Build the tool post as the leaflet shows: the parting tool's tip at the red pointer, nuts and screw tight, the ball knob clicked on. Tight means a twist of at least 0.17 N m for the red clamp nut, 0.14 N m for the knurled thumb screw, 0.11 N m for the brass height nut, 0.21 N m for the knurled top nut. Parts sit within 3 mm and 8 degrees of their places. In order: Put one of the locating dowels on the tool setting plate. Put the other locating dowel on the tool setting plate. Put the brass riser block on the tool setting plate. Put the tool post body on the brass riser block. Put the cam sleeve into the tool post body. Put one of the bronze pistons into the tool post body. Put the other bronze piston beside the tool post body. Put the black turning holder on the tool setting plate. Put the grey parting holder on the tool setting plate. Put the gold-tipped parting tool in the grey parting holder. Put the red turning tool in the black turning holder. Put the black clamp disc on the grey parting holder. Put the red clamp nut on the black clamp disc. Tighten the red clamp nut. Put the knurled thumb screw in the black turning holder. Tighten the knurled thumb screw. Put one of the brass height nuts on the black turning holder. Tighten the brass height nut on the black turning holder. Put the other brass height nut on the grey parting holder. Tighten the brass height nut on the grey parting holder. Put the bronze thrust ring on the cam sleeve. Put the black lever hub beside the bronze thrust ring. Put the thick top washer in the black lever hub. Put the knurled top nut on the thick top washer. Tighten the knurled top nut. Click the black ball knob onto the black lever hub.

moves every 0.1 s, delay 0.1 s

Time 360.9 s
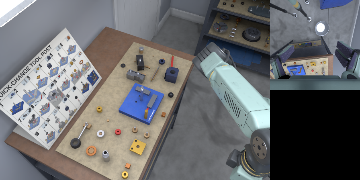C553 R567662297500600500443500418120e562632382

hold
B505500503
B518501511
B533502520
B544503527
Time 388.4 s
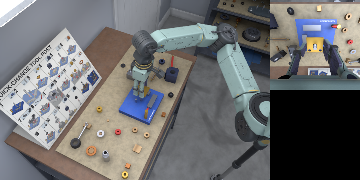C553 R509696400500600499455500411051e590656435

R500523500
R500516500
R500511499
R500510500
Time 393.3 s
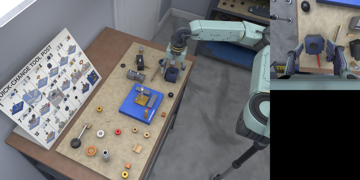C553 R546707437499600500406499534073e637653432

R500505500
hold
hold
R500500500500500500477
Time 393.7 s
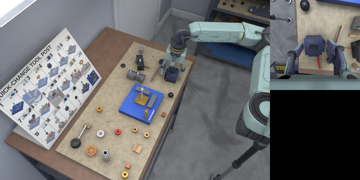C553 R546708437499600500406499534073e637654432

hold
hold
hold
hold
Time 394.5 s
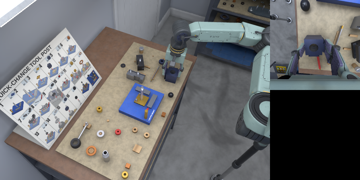C553 R547708437500600500406500534059e637654432

hold
R500493500
R499484500
R499470499500501500500
R498458497500503500500
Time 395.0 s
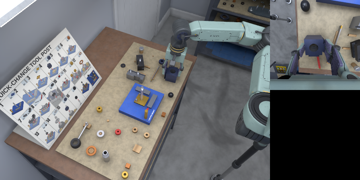C553 R546706437499600500406500534058e637653432

R493459492500510500500
R487466487500518500500
R480475480501526500500
R475479475501532500500e474484499
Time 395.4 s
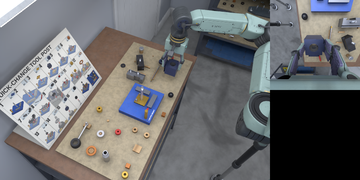C553 R543691434499600500412500548058e633644430

R473481471500535500500e469498505
R472482471500537500500e467497504
R472483472500538500500e467494501
R472481471500538500500e465494500
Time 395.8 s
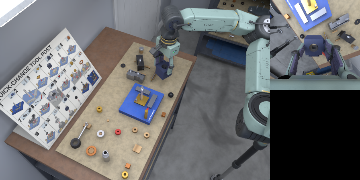C553 R531683423500600500448500585058e620640430

R472481471500537500500e466492497
R473482471501537500500e465494496
R473482471501538501500e466490492
R474484474500535501500e468493492
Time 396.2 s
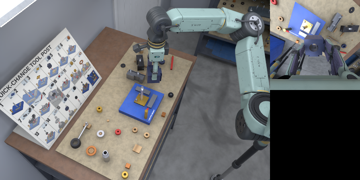C553 R519676410501600501502499600058e604637430

R480492480500527500500e475497494
R487501486500518500500
R494506493500509500500
R499507498
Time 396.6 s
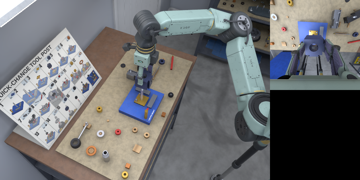C553 R509674402501600501543499590058e593635427

R501505500
R501501501
R500498500
hold
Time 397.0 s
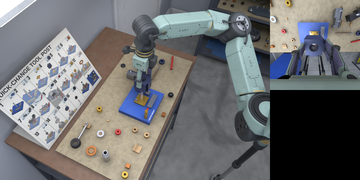C553 R509677401501600501545499589058e593635428

hold
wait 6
R502496499
hold
R501497500
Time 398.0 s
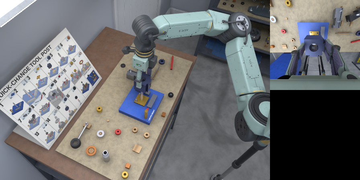C553 R509677401501600501545499589058e593635428

hold
hold
hold
R500498500
R500501500
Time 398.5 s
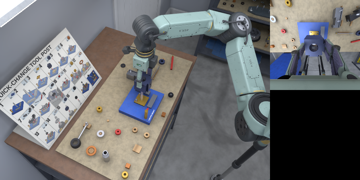C553 R509677401501600501545499589058e593635428

R500503500
R501507500
R501512500
R500520500
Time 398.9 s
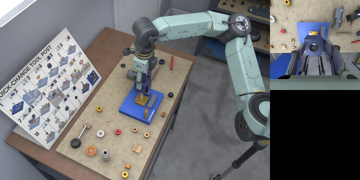C553 R509680401501600501545499590058e593637428

R500525499
R500527500
R501525500
R501518500
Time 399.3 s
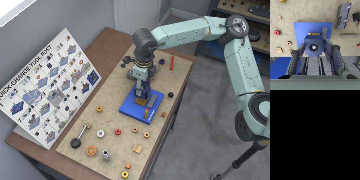C553 R509692401501600501545499589058e593641431

R501511499
R500508499
R500507500
R500505500
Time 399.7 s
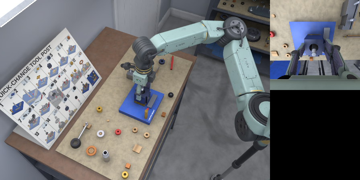C553 R509699401501600501545499589058e593644432

R501502500
hold
hold
R500502500500500500510
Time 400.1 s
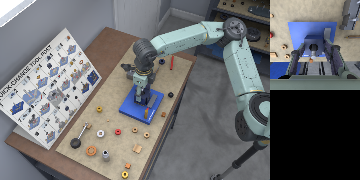C553 R509701401500600501545499589058e594645432

R500502500500500500507
hold
hold
hold
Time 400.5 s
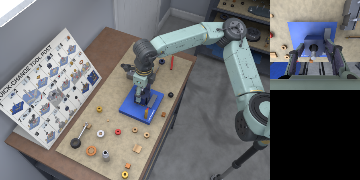C553 R509702401500600500545500589066e594646433

hold
R500492500
R500483500
R500470500
R500462499
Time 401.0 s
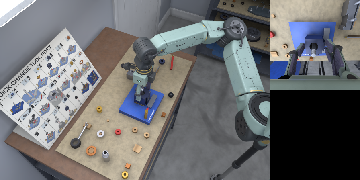C553 R509698401500600501545499589066e594644432

R498461495500501499500
R495467490500502499468e488491493
R490481480500504500500e481496494
R485494470500507500500e472502494
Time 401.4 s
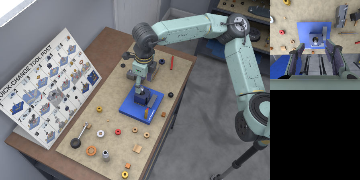C553 R508682399501600501546499589065e591638429

R479504460500509500500e463507492
R476511455500510500500e462504487
R476514452500510500500e461500482
R476514451500511500500e457509482
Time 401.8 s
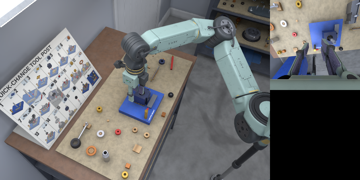C553 R500682383501600500557499582035e577639425

R476514452500511501500e458511481
R476515452500510501500
R476514451500510501500
R476513451499511501500
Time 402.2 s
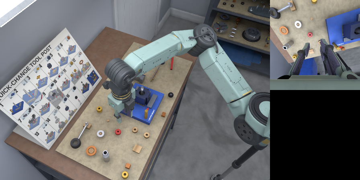C553 R489689362501600501569499572034e559642416

R476513452499511501500
R477513455500510501500
R481512462500508501500
R486510473499506501500
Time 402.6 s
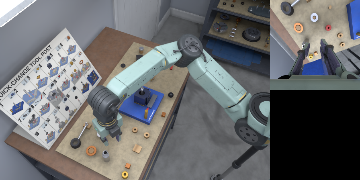C553 R478694341501600501580499560034e544642401

R492506487
R497503496
R500501500500500500500
hold
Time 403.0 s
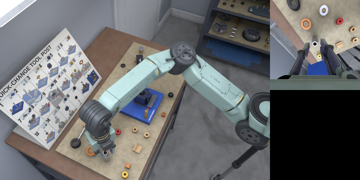C553 R474697334501600500583499555034e539643396

hold
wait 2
R500503500
R500506500
R500510500
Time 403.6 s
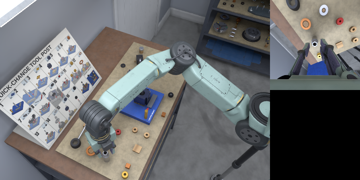C553 R474698334501600500583499555034e539643396

R500512500
R500510501
R500507501
hold
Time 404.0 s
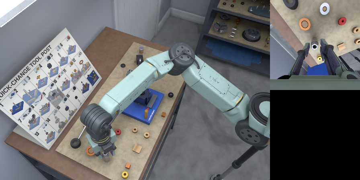C553 R474703334501600500583499555034e538645397

hold
R500500499500500500477
hold
R500500500
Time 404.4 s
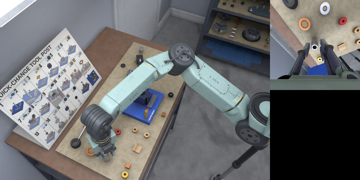C553 R474703334501600500583499555030e538645397

hold
hold
hold
hold
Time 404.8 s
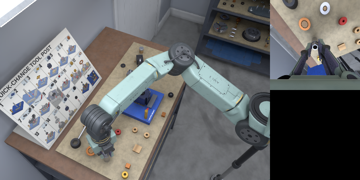C553 R474703334501600500583499555020e538645397

hold
hold
hold
R500492500
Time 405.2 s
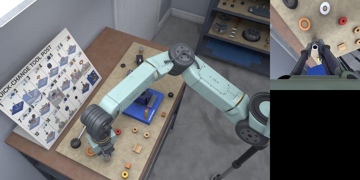C553 R474703334501600500583499555019e538645397

R500483501
R502472505
R506466511e507496507
R513469524e512503519
